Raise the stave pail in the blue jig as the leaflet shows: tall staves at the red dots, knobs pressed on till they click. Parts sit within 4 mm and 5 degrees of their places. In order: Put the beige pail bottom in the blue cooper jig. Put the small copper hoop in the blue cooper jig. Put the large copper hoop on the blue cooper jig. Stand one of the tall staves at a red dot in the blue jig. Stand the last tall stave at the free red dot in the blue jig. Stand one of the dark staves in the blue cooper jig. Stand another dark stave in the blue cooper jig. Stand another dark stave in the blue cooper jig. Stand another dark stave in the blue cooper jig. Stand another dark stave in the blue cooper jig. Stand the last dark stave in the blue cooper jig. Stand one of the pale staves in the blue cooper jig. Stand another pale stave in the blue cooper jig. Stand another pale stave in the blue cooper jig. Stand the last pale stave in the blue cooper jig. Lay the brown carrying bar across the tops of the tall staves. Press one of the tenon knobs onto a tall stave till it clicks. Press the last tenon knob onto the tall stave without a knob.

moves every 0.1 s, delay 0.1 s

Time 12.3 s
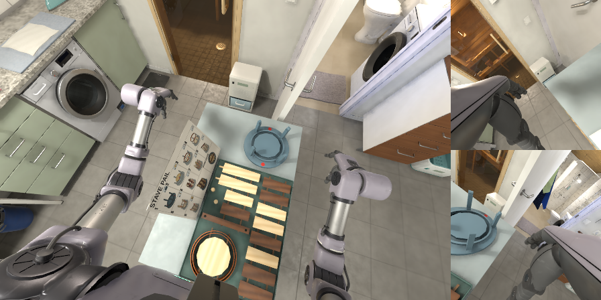C568 R611664296500600500530500595096t515488623i526605624m505606625r484606622l460602603e574643203 L433661373500600500470500405096t515512623i526395624m505394625r484394622l460398603e417632272 E518569

hold
R498501500499499500500 L503497501499503500500
R495502500499496500500 L507493501498507500500
R485505502497490501500 L519483502497516499500
R473509502494481502500 L533474499495527498500
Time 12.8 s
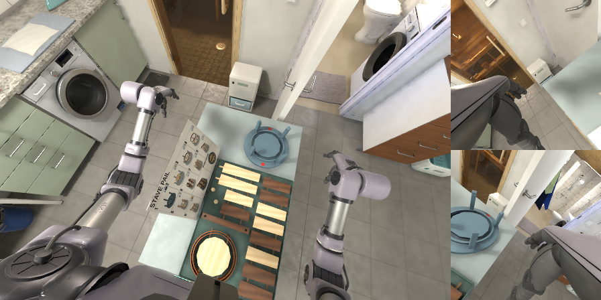C568 R608665296500600497524503597096t515488623i526605624m505606625r484606622l460602603e572643204 L436658373500600497459498409096t515512623i526395624m505394625r484394622l460398603e419630275 E518569

R464510503494474502500 L544469495494535497500
R460509503495470502500 L551471488495539496500
R459508502496469502500 L557477479496540495500
R459505502497468503500 L558485472497540495500
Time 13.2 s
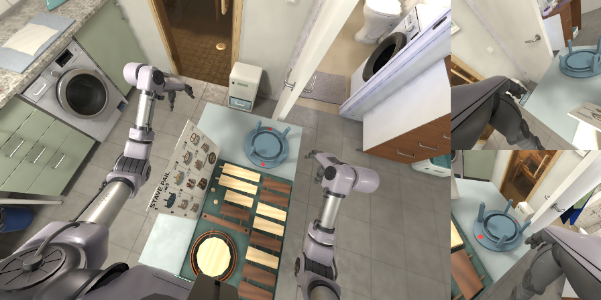C568 R592669296500599490483510598096t515488623i526605624m505606625r484606622l460602603e565644210 L457646368501600490418496443096t515512623i526395624m505394625r484394622l460398603e429624285 E518569

R460502502499468503500 L558494466499540495500
R461500503501468504500 L558502462500539494500
R462498503504469504500 L555513458502539493500
R462496503505468504500 L551525456505539493500
